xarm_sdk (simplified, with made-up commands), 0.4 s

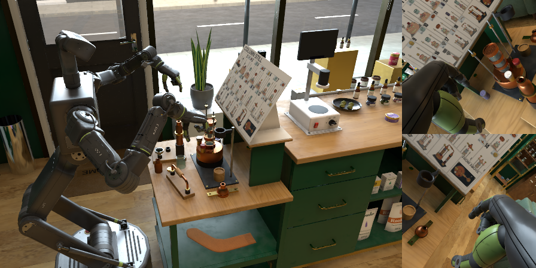R 471 -314 382, 17 3 -99, 97 18 17, 48, tips 15 4 124, 15 90 126, 6 43 74, -10 40 66, -21 39 59. L 487 209 356, 14 -8 -99, -80 57 -16, 41, tips 15 -9 124, 15 -85 125, 7 -44 74, -10 -40 66, -22 -40 59. Base. Camera 159 -1460 1074, 24 83 -50, 96 -28 -1
right.set_servo_cartesian([471.2, -313.9, 381.9, 170.3, -0.2, 100.3])
right.set_gripper_position(423)
right.move_thumb(14.9, 3.8, 124.3)
right.move_index(15.5, 90.0, 125.9)
right.move_middle(6.2, 43.2, 73.7)
right.move_ring(-9.8, 40.3, 65.9)
right.move_little(-21.1, 39.3, 59.3)
left.set_servo_cartesian([486.7, 209.0, 355.5, -170.8, 0.7, -125.4])
left.set_gripper_position(360)
left.move_thumb(14.8, -8.8, 124.2)
left.move_index(14.7, -85.4, 125.4)
left.move_middle(6.6, -43.5, 74.0)
left.move_ring(-9.7, -40.2, 65.6)
left.move_little(-21.8, -39.5, 59.2)
base.move(0.0, 0.0, 0.0)

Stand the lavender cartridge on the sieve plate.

right.set_servo_cartesian([471.9, -313.8, 381.6, 170.3, -0.2, 100.3])
right.set_gripper_position(424)
right.move_thumb(15.0, 4.1, 124.4)
right.move_index(15.4, 89.9, 125.9)
right.move_middle(6.3, 44.0, 73.0)
right.move_ring(-9.9, 40.2, 65.9)
right.move_little(-21.7, 39.4, 59.7)
left.set_servo_cartesian([536.9, 190.0, 279.7, -173.2, 2.6, -125.6])
left.set_gripper_position(336)
left.move_thumb(15.3, -12.3, 124.2)
left.move_index(15.2, -81.9, 125.4)
left.move_middle(6.6, -43.6, 73.7)
left.move_ring(-9.7, -40.2, 65.4)
left.move_little(-21.6, -39.5, 59.3)
base.move(0.0, -0.1, 0.0)
